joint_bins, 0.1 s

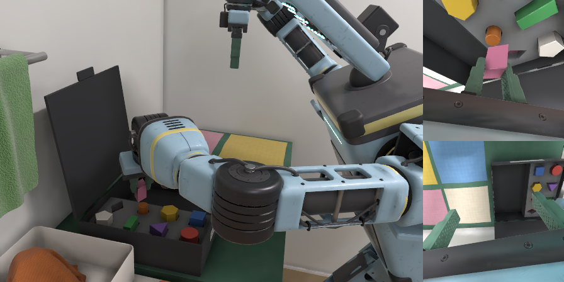R joints 161 33 -90 94 -50 109 -111, 405 -149 443, 0 0 -100, 0 100 0, 110. L joints 119 24 -92 82 93 -62 -2, 615 30 149, 22 -40 -89, 87 50 -1, 25. Torso joints 399. Base. Camera 423 823 629, 3 -92 -40, -100 -6 6

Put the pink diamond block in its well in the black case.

128 128 128 128 128 128 128 255 127 121 130 112 136 125 106 29 128 128 128 128
